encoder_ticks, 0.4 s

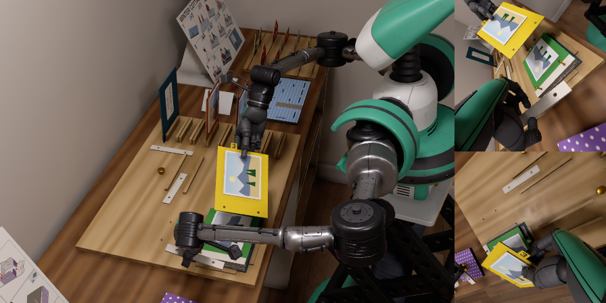R joints 88 15 -80 100 88 -66 135, 378 202 994, -41 83 -39, 46 -19 -87, 1, tips 15 39 124, 23 55 126, 6 54 125, -10 43 56, -22 42 51. L joints 84 111 -90 100 133 -65 -107, 348 508 912, 28 8 -96, -25 97 0, 9, tips 18 -30 107, 18 -63 108, 7 -45 65, -10 -42 58, -22 -41 53. Torso joints 238. Base. Camera -208 1284 1923, 41 -69 -60, -86 -51 0
3046,2216,1134,3189,3053,1297,3581,1,15,39,124,23,55,126,6,54,125,-10,43,56,-22,42,51,3007,3313,1027,3185,3562,1313,835,9,18,-30,107,18,-63,108,7,-45,65,-10,-42,58,-22,-41,53,238,0,0,2048

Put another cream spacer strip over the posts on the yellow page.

2975,2160,1136,3130,3064,1358,3701,0,16,52,120,22,49,123,5,49,122,-10,43,56,-21,42,51,3007,3312,1027,3184,3562,1313,834,0,18,-32,105,19,-57,106,7,-45,66,-10,-42,58,-21,-41,53,238,0,0,2048
